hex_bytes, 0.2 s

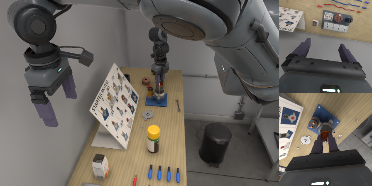R 101 658 977, 0 100 0, 81 0 59, 22. L -203 318 371, 0 100 0, -17 0 -99, 94. Base. Camera 797, -2 60 80, 100 3 0

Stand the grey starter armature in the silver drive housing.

8008008008008008009A4800800800800800800000800800800
